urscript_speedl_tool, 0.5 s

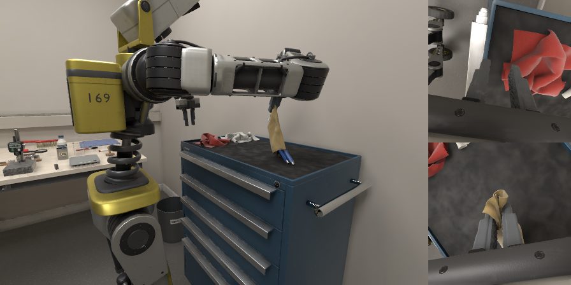R 244 30 856, -9 86 51, 99 0 16, 8. L -121 108 1016, 7 100 6, 82 -9 56, 25. Base. Camera 614, 0 20 98, 100 0 0

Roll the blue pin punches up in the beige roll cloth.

speedl(in_tool([0.024, 0.000, -0.002, 0.01, 0.04, 0.00]), a=5) # right
rq_move(241) # right
speedl(in_tool([0.000, 0.000, 0.000, 0.00, 0.00, 0.00]), a=5) # left
rq_move(196) # left
set_base([0.000, 0.000, 0.000])
